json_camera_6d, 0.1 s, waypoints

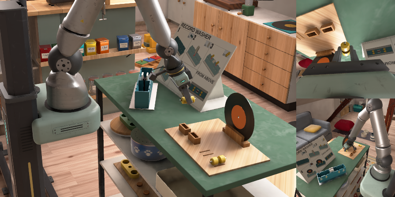R 148 1 1610, 37 80 48, -24 -42 88, 25. Base. Camera 1555, 2 -90 -43
{"arm": {"position": [0.148, 0.001, 1.610], "rotation": [-0.898, 0.438, -0.035, -0.238, -0.418, 0.877], "gripper": 0.025}, "base": [0.000, 0.000, 0.000]}

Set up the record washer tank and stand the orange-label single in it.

{"arm": {"position": [0.128, -0.034, 1.660], "rotation": [-0.904, 0.426, -0.021, -0.219, -0.420, 0.881], "gripper": 0.000}, "base": [0.000, -0.001, 0.000]}
